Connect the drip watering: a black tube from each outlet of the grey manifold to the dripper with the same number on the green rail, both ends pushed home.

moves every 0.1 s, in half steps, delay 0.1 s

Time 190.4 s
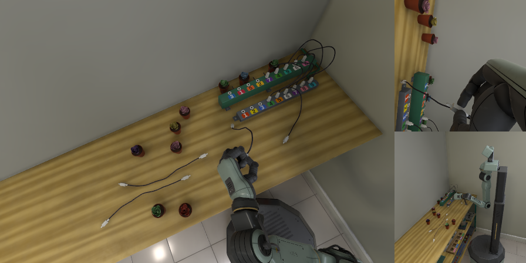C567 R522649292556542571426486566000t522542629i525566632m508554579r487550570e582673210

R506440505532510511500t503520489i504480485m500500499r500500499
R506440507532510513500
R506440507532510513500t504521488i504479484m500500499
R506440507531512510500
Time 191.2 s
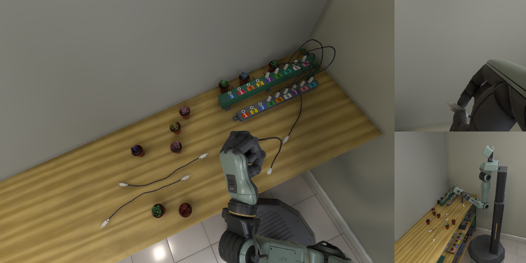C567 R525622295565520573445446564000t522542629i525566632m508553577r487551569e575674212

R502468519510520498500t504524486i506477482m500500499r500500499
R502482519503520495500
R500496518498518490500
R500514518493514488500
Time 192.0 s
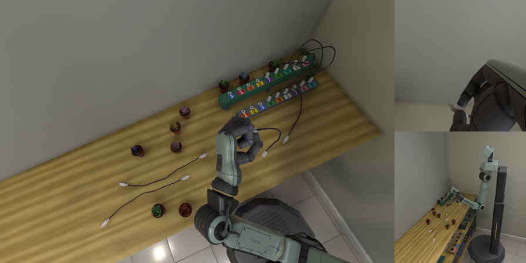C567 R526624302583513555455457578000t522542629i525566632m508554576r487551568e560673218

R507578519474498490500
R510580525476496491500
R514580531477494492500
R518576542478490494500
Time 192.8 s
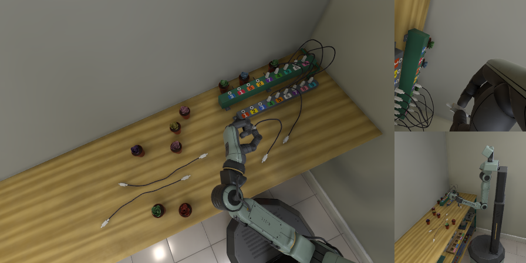C567 R534657319580521556445490583000t522542629i525566632m508554576r487551568e570674214

R539542587488488501500
R539540591489488504500
R539540591489488504500i506476481
R539546587492490503500
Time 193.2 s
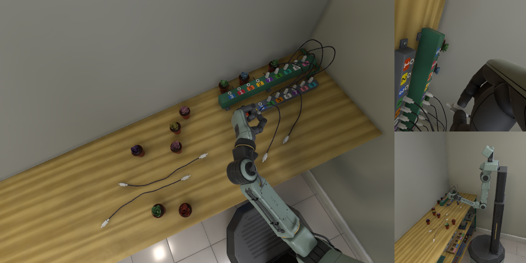C567 R542668338575528560439497579000t522542629i525566632m508554576r487551568e570674215

R534552582493492501500
R531552574495492502500
R528552566496492503500
R525548556497494501500
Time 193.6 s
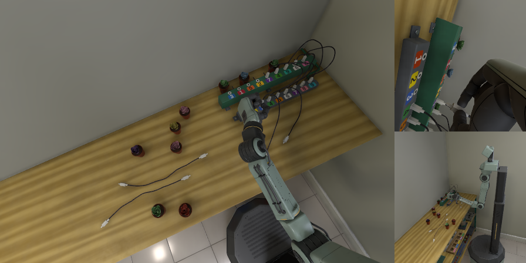C567 R549679355572532562435501576000t522542629i525566632m508554576r487551568e567674222

R518544546497496501500
R514540535499496502500
R510536527
R505528518
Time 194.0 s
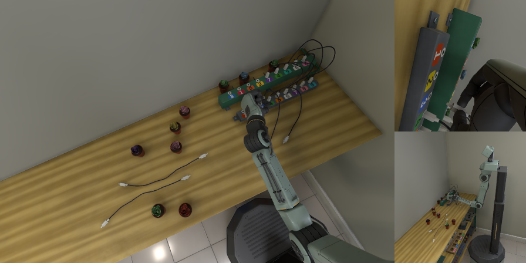C567 R553690364570533563433502574000t522542629i525566632m508554576r487551568e566673227

R504520511
R503510504
R502502501
R500500500
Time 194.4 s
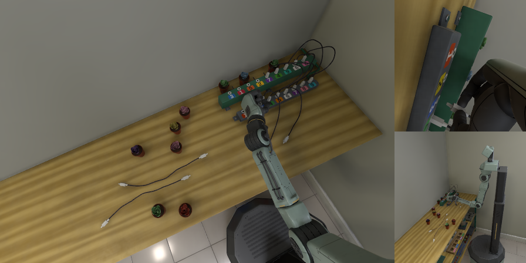C567 R554693366570533563433502574000t522542629i525566632m508554576r487551568e566673228

hold
hold
hold
hold
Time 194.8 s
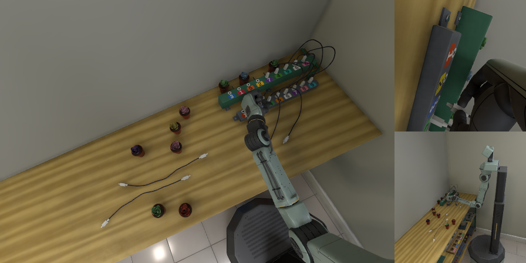C567 R554693366570533563433502574000t522542629i525566632m508554576r487551568e566673228

hold
hold
hold
hold
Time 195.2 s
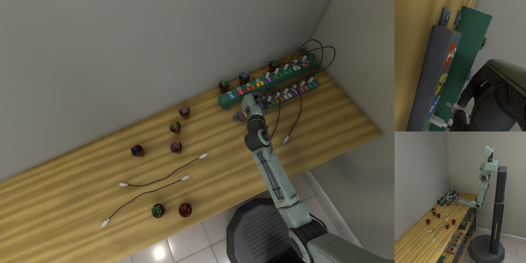C567 R554693366570533563433502574000t522542629i525566632m508554576r487551568e566673228

hold
hold
hold
hold
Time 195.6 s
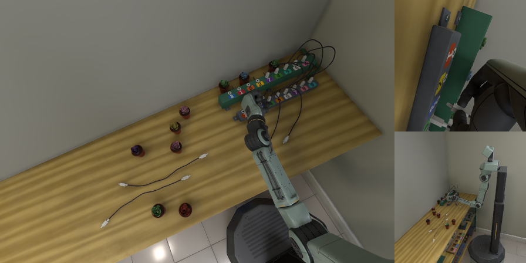C567 R554693366570533563433502574000t522542629i525566632m508554576r487551568e566673228

hold
hold
hold
hold
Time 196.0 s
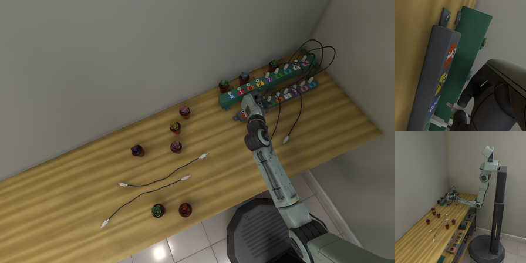C567 R554693366570533563433502574000t522542629i525566632m508554576r487551568e566673228

hold
hold
hold
R501506503
R501512503
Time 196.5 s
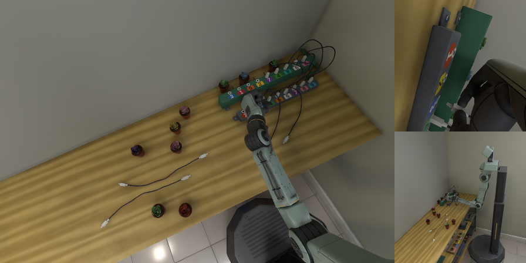C567 R554693366570533563432502574000t522542629i525566632m508554576r487551568e566673228

R501516503
R501516503
R501514503
R502512501
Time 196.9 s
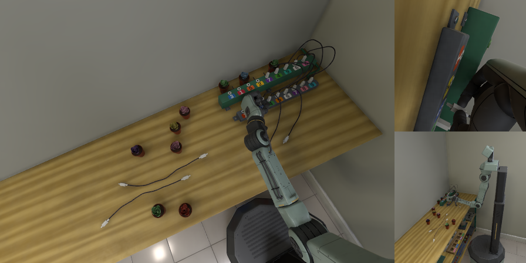C567 R554697367570533563433502574000t522542629i525566632m508554576r487551568e566673229

R500512500
R500512500
hold
hold
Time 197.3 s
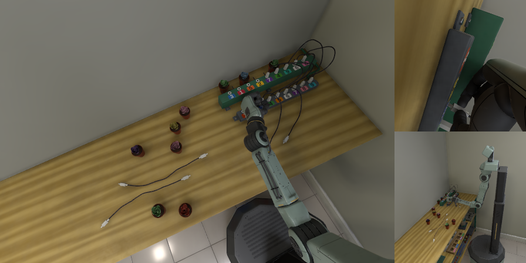C567 R554698367570533563432501574000t522542629i525566632m508554576r487551568e566672229

Rt504524488i506476480
R501508498498500499500
hold
hold
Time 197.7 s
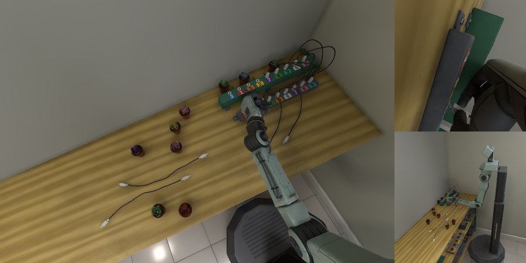C567 R554698367570533563432502574000t522542629i524567632m508554576r487551568e566673229

hold
hold
hold
R499514493
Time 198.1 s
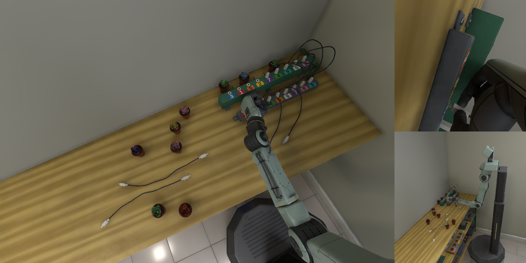C567 R554698367570533563432502574000t522542629i524567632m508554576r487551568e566673229

R497520488
R498524486
R500528487
R501532489
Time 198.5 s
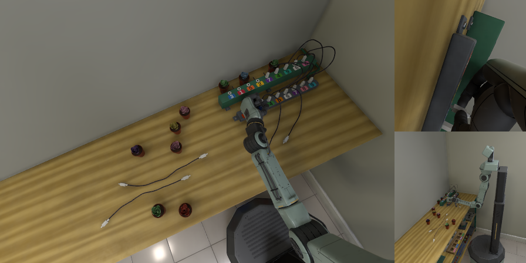C567 R554699366570533564432501574000t520543629i524567632m508554576r487551568e566673228

R502534490t506524485i506476482
R504534491
R504536491496500500500
R506536492
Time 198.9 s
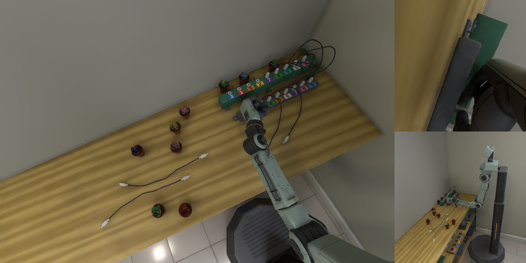C567 R554701366570532564432500574000t518543629i524567632m508554576r487551568e566673228

hold
hold
hold
hold
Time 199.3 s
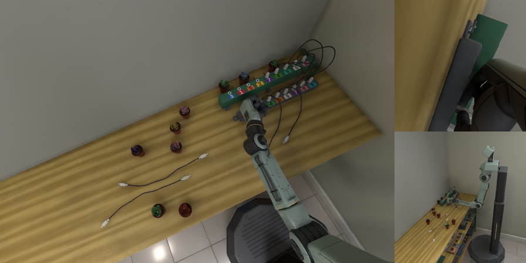C567 R554702366569533564432500573000t517544628i524568632m508554576r487551568e566673228

R503522495
R501510498
R500502500
R500494500
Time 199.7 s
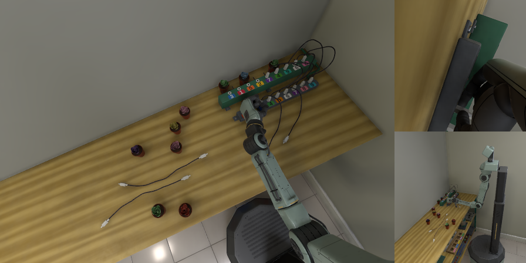C567 R554701366570534563432501574000t517543628i524567632m508554576r487551568e566673228

R500494500
hold
hold
R498498499t503513493i503487492
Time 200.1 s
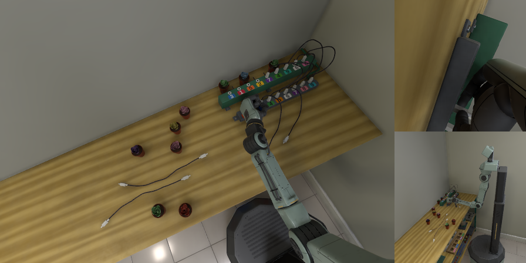C567 R554701366570534563432502574000t519543629i524567632m508554576r487551568e566673228

R500500500t499500500i500499500
Rt499499500i499500500
Rt500499500i499501500
Rt500499500
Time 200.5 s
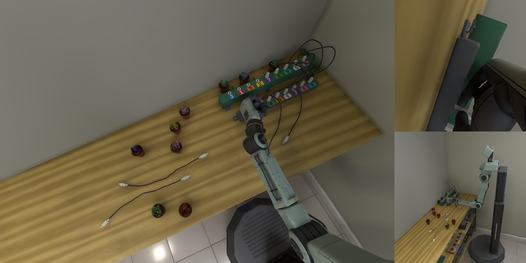C567 R553701366570533563432502574000t518542629i524568633m508554576r487551568e566673228

R500498500t501499500i500502500
R491490491t500495499i499506499m500500501r500500501
R481482484t502490500i498511498m500499506r500498505
R472478476496500503500i499510498m500500507r500499506
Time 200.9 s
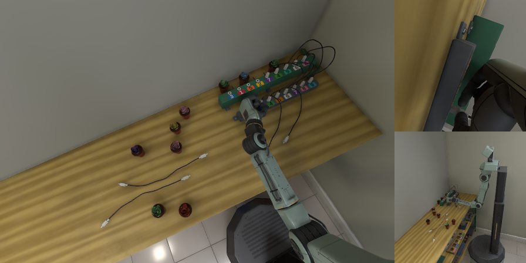C567 R552699365570534563432502574005t519539628i524572632m508554577r487551568e566673228

R465470470496500505500t503495500i500505499m500500507r500499506
R452460462491500509500t502500500i500501500m499500507r500499506
R439452456486500516500m499499506r500499505
R431446450483500518500r500499504
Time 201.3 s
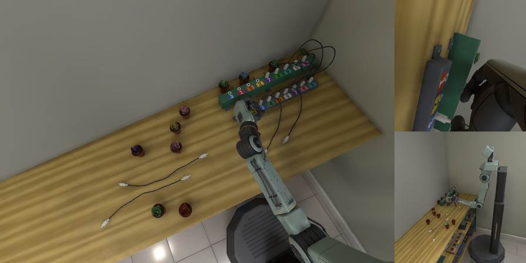C567 R543692357567541562432502573015t522532629i523580631m508553587r487549577e566673225

R426444445480500519500
R424448444480500519500
R422452445481500517500
R418462444481500517500
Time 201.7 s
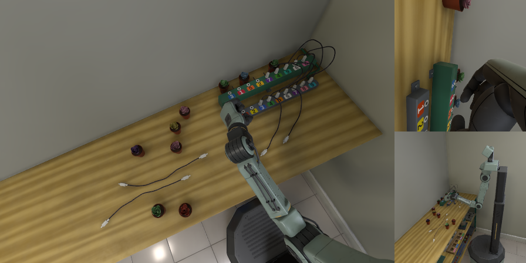C567 R526681345560558555431503572014t522533629i523580631m507552589r487548579e562673227

R417474441483500518500
R415486440483500516500
R414494439484500515500
R414502439487500514500
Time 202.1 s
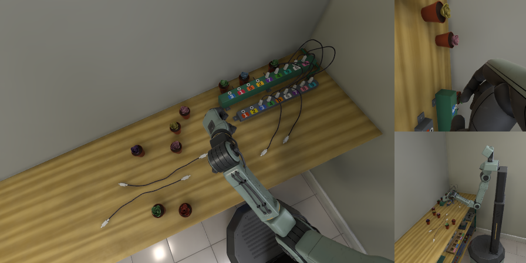C567 R508677331552571548430503571014t522533629i523580631m507552589r487548579e556671230

R413504441487500514500
R413506441485500513500
R414506439485500513500
R414506439487500514500
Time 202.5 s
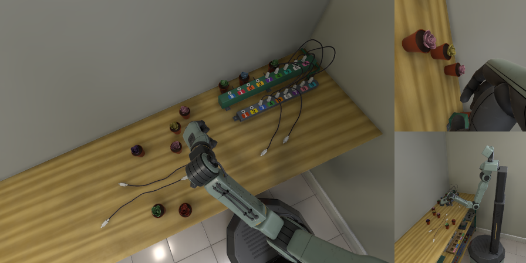C567 R488678318545580540430503571014t522533629i523580631m507552589r487548579e548670231

R414506439487498514500
R414506439487498514500
R414504439486500516500
R415506440486500516500
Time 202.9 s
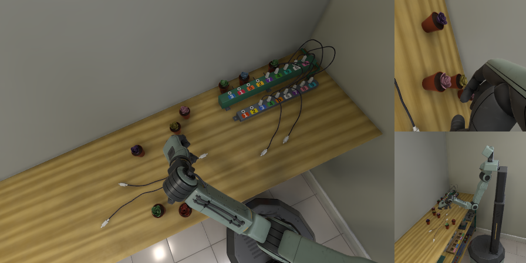C567 R469680304536587533429503570014t522533629i523580631m507552589r487548579e540668231

R415506442487498514500
R415506442485498513500
R415506440485498513500
R415506440487500514500
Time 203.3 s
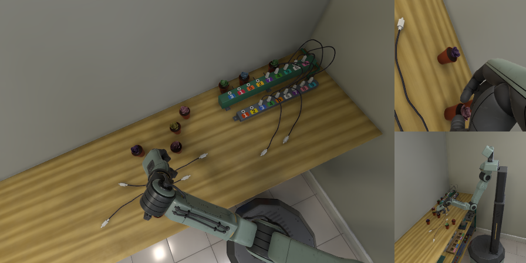C567 R449681290527593524428503570014t522533629i523580631m507552589r487548579e531664230

R415506440486500516500
R415506440486498516500
R415506440487498514500
R415504440489498515500
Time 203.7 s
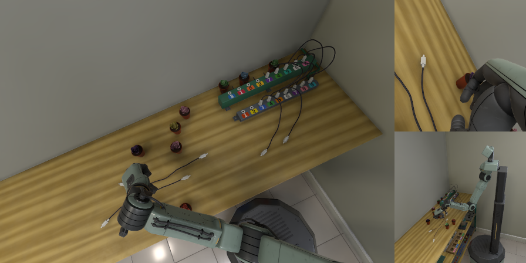C567 R430683276517597514428503569014t522533629i523580631m507552589r487548579e522660228

R415506440489498515500
R415506440486500516500
R415508442486500516500
R418516444485498517500
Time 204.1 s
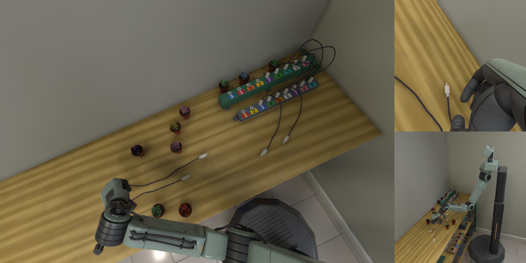C567 R411685262508600505427502569014t522533629i523580631m507552589r487548579e513654226

R420528445484498519500
R430542451482498520500
R442550459482498520500
R459550474484500519500
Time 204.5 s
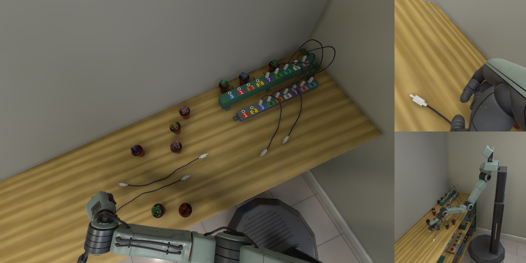C567 R394692250496600492426502567014t522533629i523580631m507552589r487548579e506649224

R474544485486500516500
R485536491490500513500
R489528495492500512500
R495516497
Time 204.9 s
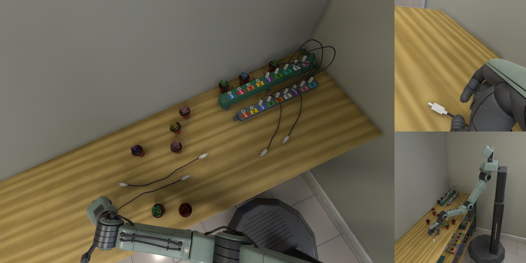C567 R387701245486598483426501567014t522533629i523580631m507552589r487548579e506649224

hold
hold
hold
R488512492
R476522484
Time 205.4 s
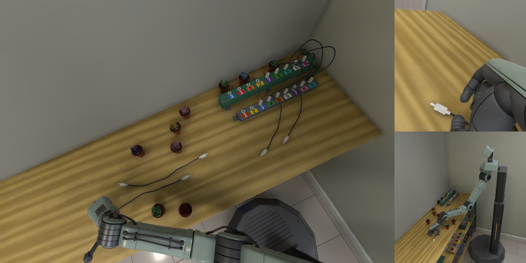C567 R387702245484597482426500567014t522533629i523580631m507552589r487548579e506650224

R475528482
R480530486500502500500t500501500i500498500
R488526492t500505500i500495500
R497520496i500495500
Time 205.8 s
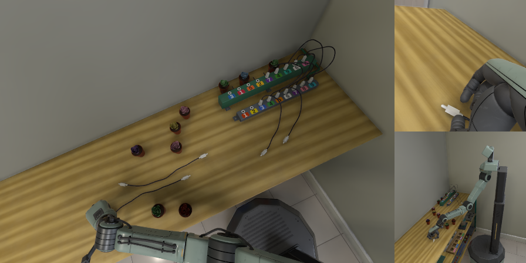C567 R382708242484597482426500567014t522533629i523579631m507552589r487548580e501646223

R500512500i501495500
R500504500t500502500i501494500
Ri501494500
Rt500502500i500494500
